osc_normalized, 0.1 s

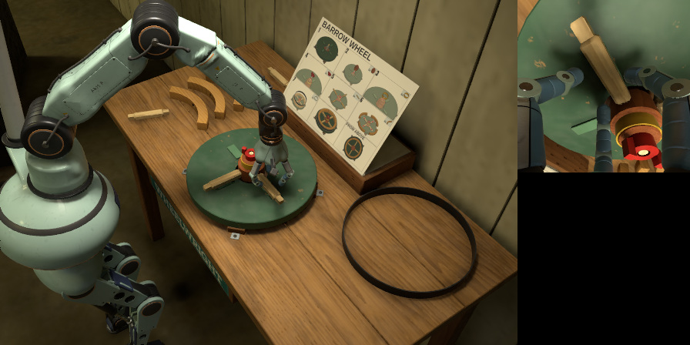R 466 -243 96, -1 0 -100, -52 86 0, 52, tips 0 -34 146, 29 17 147, -29 17 146. Base. Camera -123 -1095 1207, 37 58 -73, 84 -54 0

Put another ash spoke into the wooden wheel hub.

[-0.002, 0.006, 0.143, -0.035, -0.063, -0.021, 0.24, 0.000, 0.000, 0.000, 0.000, 0.000, 0.000, 0.000, 0.000, 0.000, 0.000, 0.000, 0.000]
